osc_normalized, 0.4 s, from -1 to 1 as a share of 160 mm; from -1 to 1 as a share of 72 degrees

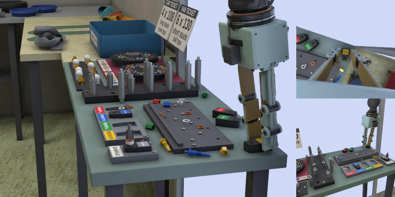R 478 -664 836, 3 -17 -98, -98 -18 0, 42. Camera -410 -229 1208, 93 -20 -29, -21 -98 0

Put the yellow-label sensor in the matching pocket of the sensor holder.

[0.000, -0.003, 0.003, 0.000, 0.000, 0.000, 0.70]
